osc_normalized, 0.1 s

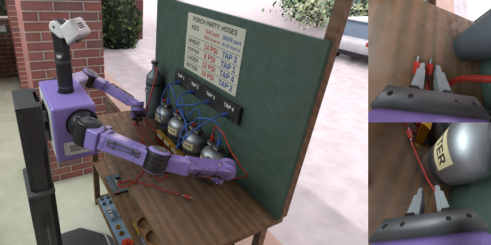R 637 -372 81, 30 60 -74, 76 33 57, 28. L 564 424 32, 27 55 -79, 96 -13 24, 25. Base. Camera -166 -1292 984, 48 75 -45, 86 -50 8

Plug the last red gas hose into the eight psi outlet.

[0.000, 0.000, 0.000, 0.000, 0.000, 0.000, 1.00, -0.055, 0.007, -0.007, 0.010, 0.076, 0.008, 1.00, 0.000, 0.000, 0.000]
